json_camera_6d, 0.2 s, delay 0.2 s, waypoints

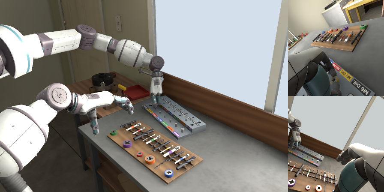R -119 86 996, 31 68 66, 81 -56 19, 119, tips 21 -14 152, 30 130 154, 6 130 154. L 66 61 1590, 2 91 40, -6 -40 91, 8, tips 24 -37 133, 27 -75 136, 9 -56 79. Base. Camera 790, -5 -90 -44
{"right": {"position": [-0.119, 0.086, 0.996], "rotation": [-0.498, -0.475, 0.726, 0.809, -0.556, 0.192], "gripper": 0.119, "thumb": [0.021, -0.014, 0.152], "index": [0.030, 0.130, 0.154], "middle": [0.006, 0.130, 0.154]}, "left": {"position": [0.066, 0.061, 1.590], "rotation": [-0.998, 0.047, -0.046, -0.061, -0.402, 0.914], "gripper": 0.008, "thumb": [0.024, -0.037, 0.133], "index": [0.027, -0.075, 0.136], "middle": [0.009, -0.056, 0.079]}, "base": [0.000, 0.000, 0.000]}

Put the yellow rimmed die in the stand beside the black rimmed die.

{"right": {"position": [-0.119, 0.086, 0.996], "rotation": [-0.491, -0.477, 0.729, 0.812, -0.553, 0.185], "gripper": 0.119, "thumb": [0.021, -0.014, 0.152], "index": [0.030, 0.130, 0.154], "middle": [0.006, 0.130, 0.155]}, "left": {"position": [0.066, 0.063, 1.590], "rotation": [-0.998, 0.045, -0.048, -0.062, -0.407, 0.911], "gripper": 0.000, "thumb": [0.025, -0.041, 0.132], "index": [0.027, -0.070, 0.133], "middle": [0.009, -0.055, 0.080]}, "base": [0.001, 0.000, 0.001]}
